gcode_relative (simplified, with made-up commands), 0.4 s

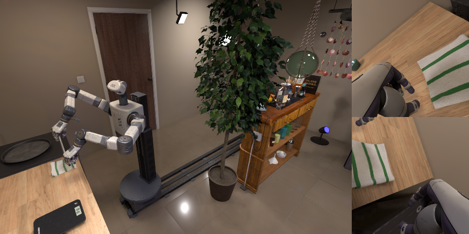R 547 -147 1053, 12 -28 -95, 92 39 0, 20, tips 15 22 124, 15 72 126, 6 43 74, -10 41 65, -21 39 59. L 584 111 975, 8 -1 -100, -99 8 -8, 6, tips 15 -31 124, 15 -62 125, 6 -44 74, -10 -40 66, -21 -39 60. Base. Camera 833 1317 1801, -66 -61 -44, -67 75 -2

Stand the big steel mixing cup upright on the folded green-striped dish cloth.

T1 G91 G1 X0.0 Y0.0 Z0.0 A0.0 B0.0 C0.0 S20.7
T2 G91 G1 X-0.2 Y0.8 Z1.2 A0.0 B0.0 C0.0 S6.6
